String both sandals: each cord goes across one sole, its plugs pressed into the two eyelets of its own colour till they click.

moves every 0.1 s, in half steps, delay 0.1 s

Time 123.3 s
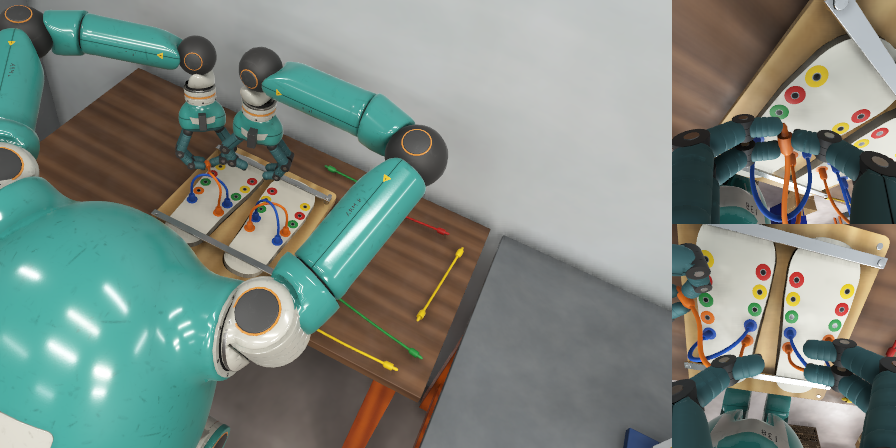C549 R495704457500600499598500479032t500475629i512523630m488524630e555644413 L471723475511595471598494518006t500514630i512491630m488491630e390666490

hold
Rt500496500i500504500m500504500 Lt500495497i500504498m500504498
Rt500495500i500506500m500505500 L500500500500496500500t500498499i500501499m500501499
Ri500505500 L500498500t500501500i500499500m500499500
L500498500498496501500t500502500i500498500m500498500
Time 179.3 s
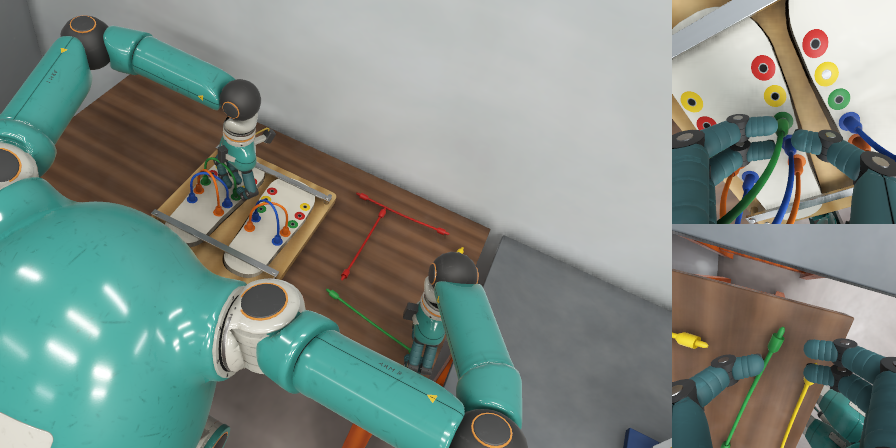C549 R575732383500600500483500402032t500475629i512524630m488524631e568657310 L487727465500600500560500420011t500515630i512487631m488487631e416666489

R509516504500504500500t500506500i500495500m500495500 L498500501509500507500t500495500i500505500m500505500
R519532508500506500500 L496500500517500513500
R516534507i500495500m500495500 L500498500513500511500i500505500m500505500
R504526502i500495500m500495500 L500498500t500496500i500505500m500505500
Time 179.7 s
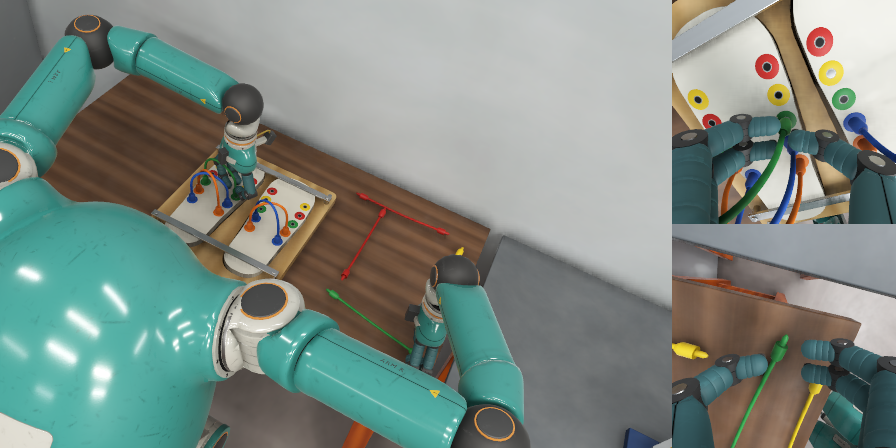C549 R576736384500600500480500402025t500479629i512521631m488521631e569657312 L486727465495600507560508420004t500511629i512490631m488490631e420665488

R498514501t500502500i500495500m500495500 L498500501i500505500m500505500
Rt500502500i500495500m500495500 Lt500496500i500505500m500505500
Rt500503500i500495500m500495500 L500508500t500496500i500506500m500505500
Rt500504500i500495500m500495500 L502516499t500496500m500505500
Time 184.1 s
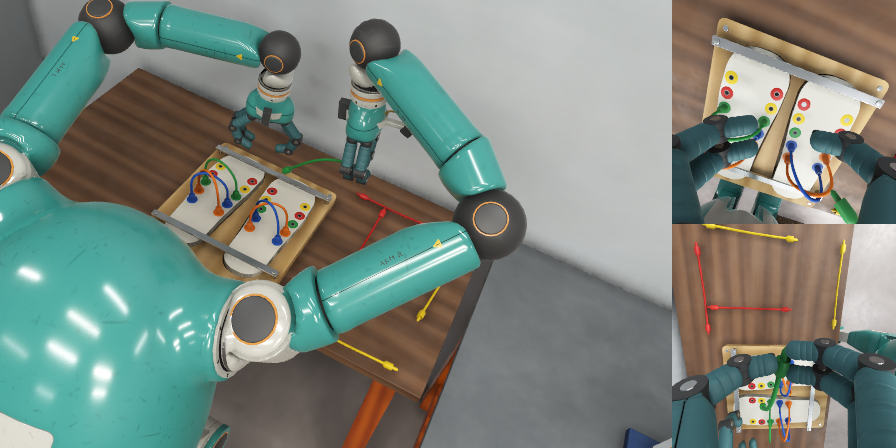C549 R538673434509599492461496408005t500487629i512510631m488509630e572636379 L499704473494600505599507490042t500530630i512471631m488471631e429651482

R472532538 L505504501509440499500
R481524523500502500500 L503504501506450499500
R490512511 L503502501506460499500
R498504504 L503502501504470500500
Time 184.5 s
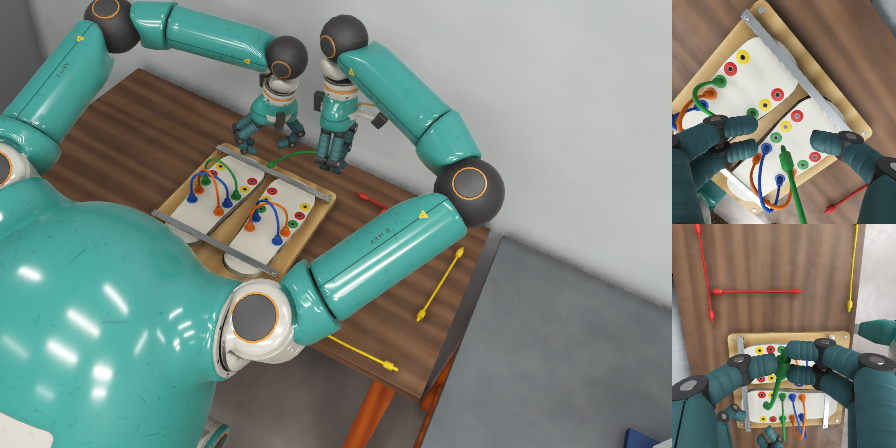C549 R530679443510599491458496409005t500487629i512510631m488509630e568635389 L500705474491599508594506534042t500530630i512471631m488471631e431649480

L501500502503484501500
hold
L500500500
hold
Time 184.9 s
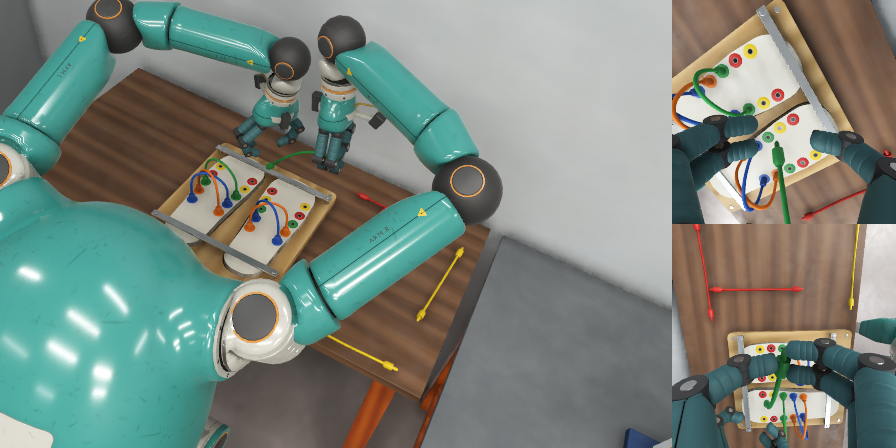C549 R530680443510599491458496409005t500487629i512510631m488509630e568636390 L500705474489599509588505548042t500530630i512471631m488471631e432649480

hold
hold
R499500498
hold
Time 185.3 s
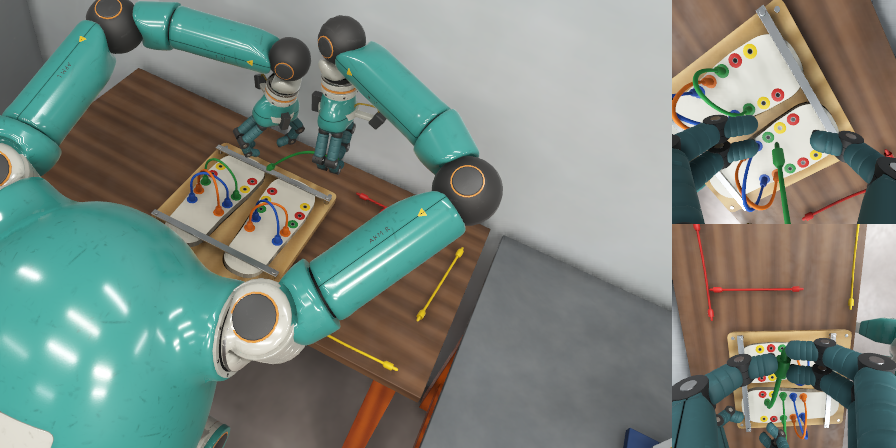C549 R530680443510599491458496409005t500487629i512510631m488509630e568636390 L500705474489599509588505547042t500530630i512471631m488471631e432649480

hold
hold
L505506490t500495500i500505500m500505500
L509514480500498500500
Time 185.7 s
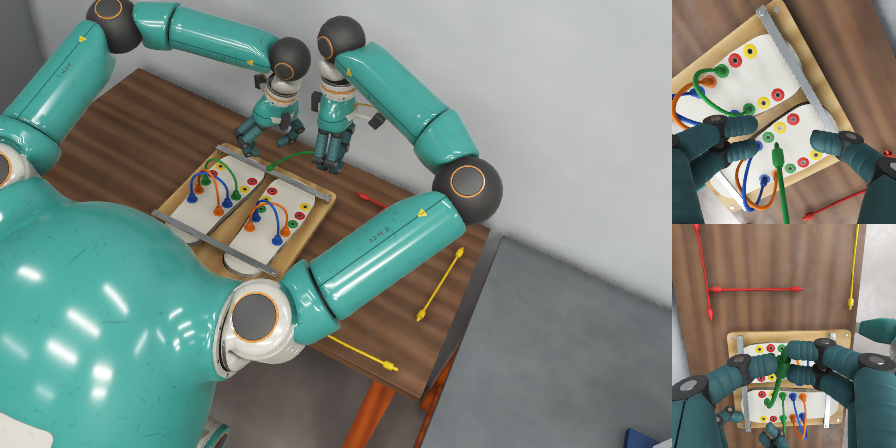C549 R530680443510599491458496409005t500487629i512510631m488509630e568636390 L500705474489599509588505547042t500530630i512471631m488471631e432649480

R499500498 L512518474t500495500i500505500m500505500
L512518474500498500500i500505500m500505500
L510516478500498500500t500498500i500505500m500505500
L508516481t500498500i500505500m500505500
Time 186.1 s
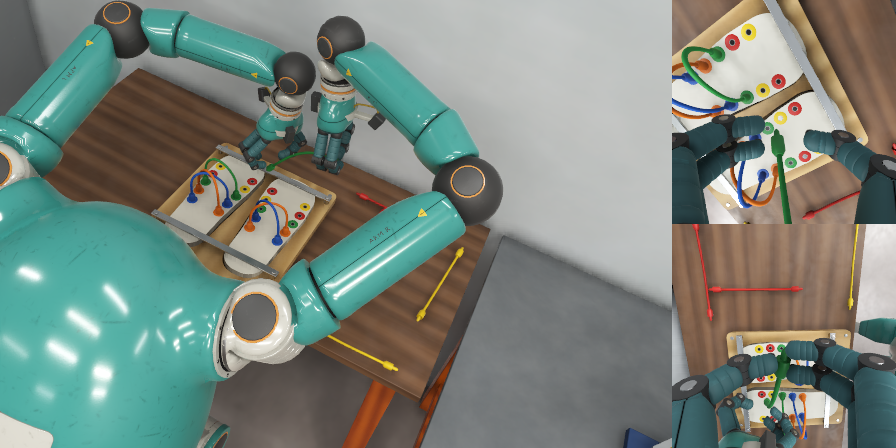C549 R530680443510599491458496409005t500487629i512510631m488509630e568636390 L503709468489599509587505548030t500525630i512477631m488477631e436650479

L506512487t500497500i500505500m500505500
L505510492t500496500i500505500m500505500
L502506496t500496500i500505500m500505500
Lt500496500i500505500m500505500
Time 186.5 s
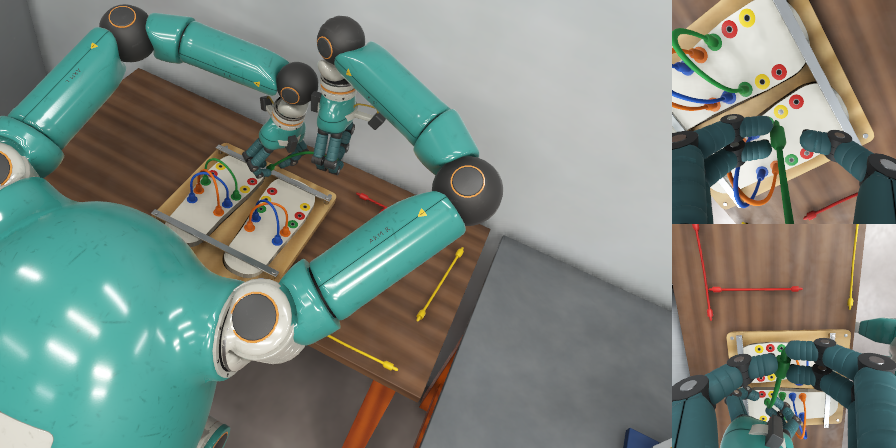C549 R530680443510599491458496409005t500487629i512510631m488509630e568636390 L504711466489599509587506549021t500521630i512483631m488483631e438651478

Lt500496500i500505500m500505500
Lt500496500i500505500m500505500
Lt500496500i500505500m500505500
Lt500495500i500505500m500505500
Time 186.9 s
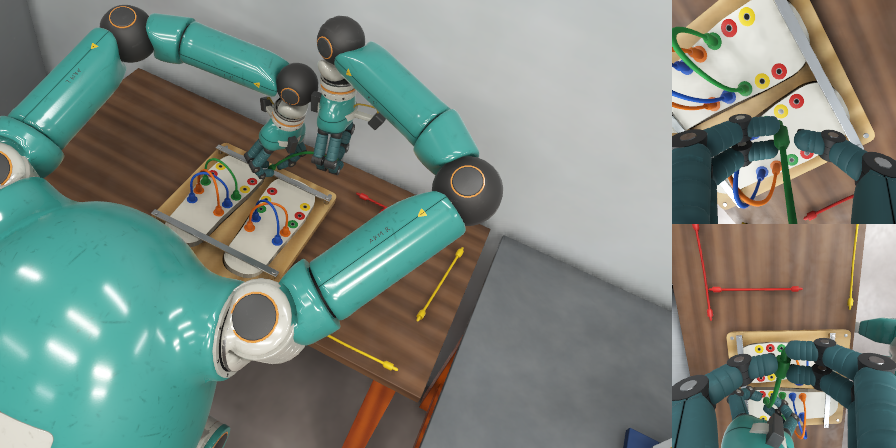C549 R530680443510599491458496409005t500487629i512510631m488509630e568636390 L504711466489599509587505549010t500517630i512489631m488489631e438652478

Lt500495500i500505500m500505500
Lt500500499i500501499m500501499
Lt500498498i500502498m500502498
Lt500495496i500504497m500504497
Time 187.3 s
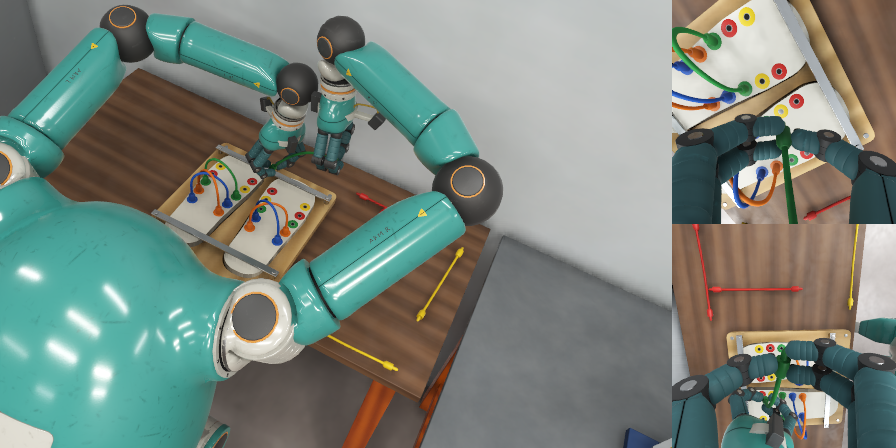C549 R530680443510599491458496409005t500487629i512510631m488509630e568636390 L504711466489599509587505549005t500514630i512492631m488492631e438652478

Lt500493496i500505497m500505497
hold
Lt500494497i500506497m500506497
R500502500 L499500498498502501500
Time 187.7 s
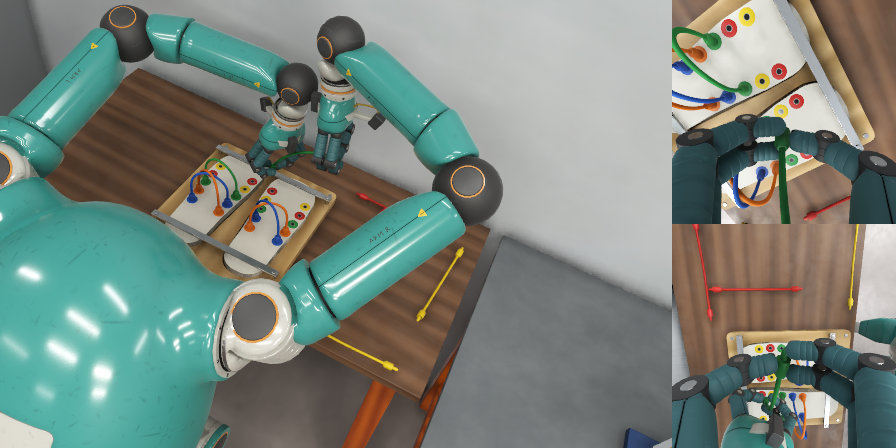C549 R530680443510599491458496409005t500487629i512510631m488509630e568636390 L504711466489599509587505549002t500512628i512493630m488493630e438652478

R491518496504504502500 L497508495490522499500
R479540492508508505500 L496516489481544500500
R469558488510512508500 L493522485476558498500
R466566486511514510500 L492526484472564496500
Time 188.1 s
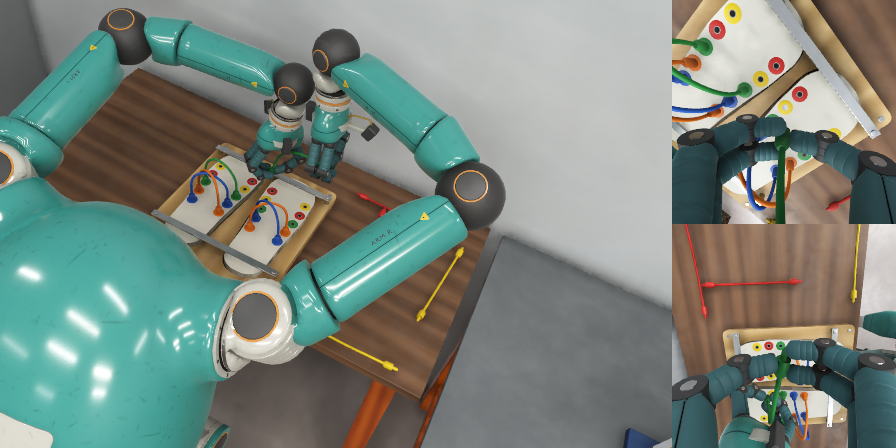C549 R526686442508600494455498411005t500487629i512510631m488509630e569637389 L503714464490600502596509528001t500512628i512494630m488493630e437654480

R466566486511514510500 L490534480472566491500
R468558486509512511500e513514487 L488544477473562490500
R477544488508510509500i500494497 L488546477481546492500
R484532493504508507500 L491540482489530493500
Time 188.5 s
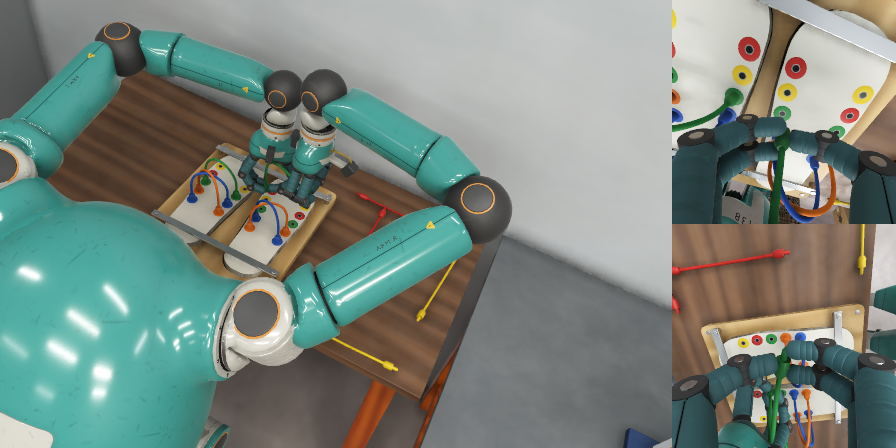C549 R519699439500600501446501416005t500487629i512510631m488509630e572641386 L501722459493599485598504480001t500512628i512494630m488493630e432664484

R491518496 L496524489493516497500
hold
hold
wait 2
L499512503497500502500
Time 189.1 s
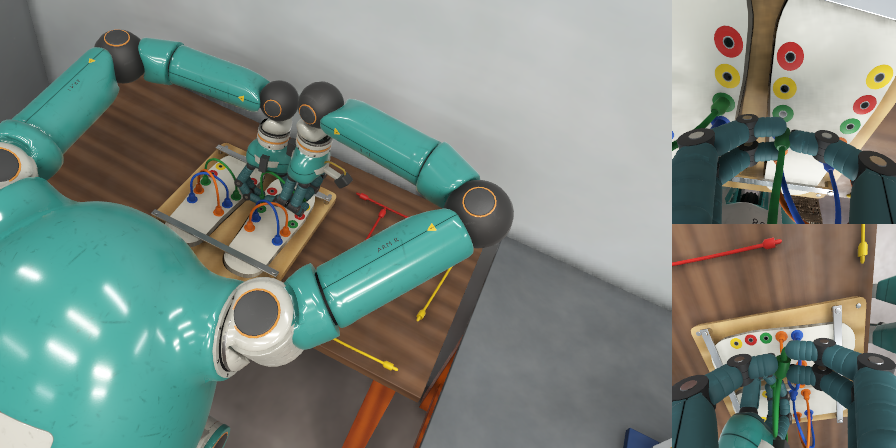C549 R518702438497600502444500417005t500487629i512509631m488509630e573642386 L500726457494598482595500470001t500512628i512494630m488493630e431669485

L500522504496500505500
L498522501
L497516495498500501500t500495498i500506496
L499512494e500500500
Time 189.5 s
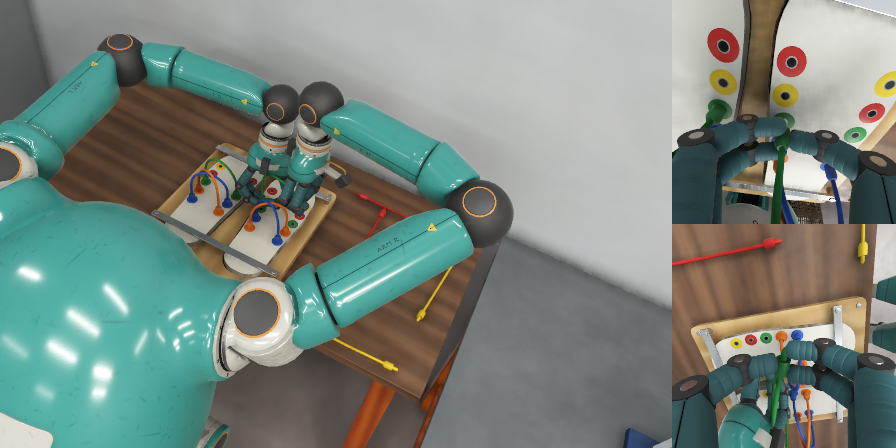C549 R518702438497600502444500417005t500487629i512509631m488509630e573642386 L500730457492598480595502470001t500512628i512494630m488493630e432671485

L502510499
L503510501
L501514502
L500512500
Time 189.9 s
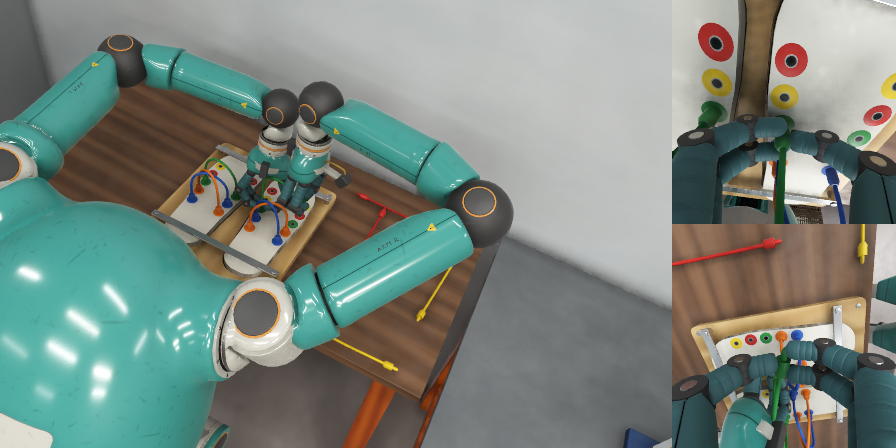C549 R518702438497600502444500417005t500487629i512509631m488509630e573642386 L500731457492598479595501470001t500512628i512494629m488494629e432671485

hold
hold
Lt500498499i500503499m500502499
Lt500500499i500501500m500501500
Lt500501500i500499500m500499500
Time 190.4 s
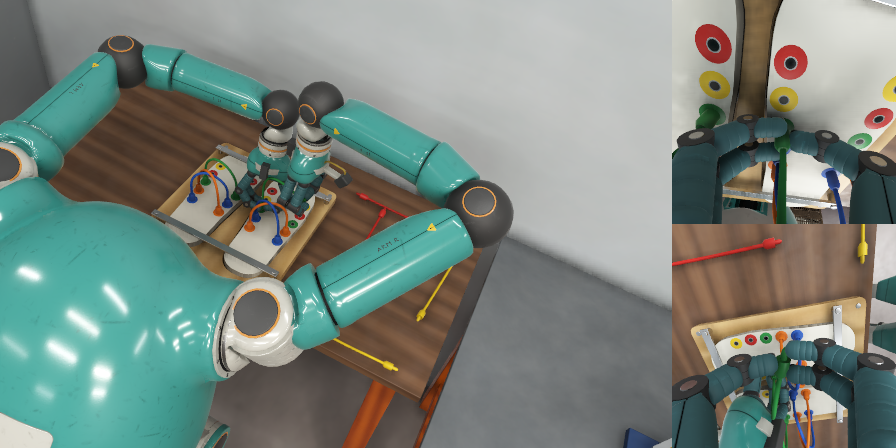C549 R518702438497600502444500417005t500487629i512509631m488509630e573642386 L500732457492598480595501470001t500512628i512494629m488494629e432672485

Lt500503500i500497500m500497500
hold
hold
Lt500499500i500498501
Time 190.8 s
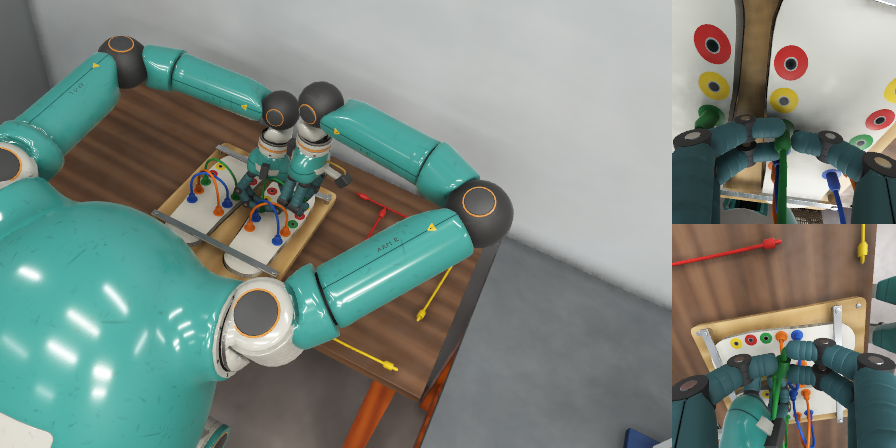C549 R518702438497600502444500417005t500487629i512509631m488509630e573642386 L500732457492598480595502470005t500515628i512492628m488492629e432672485

Lt500498500m500499500
L500498500503500501500
L500490500508500498500
L500480500518500491500
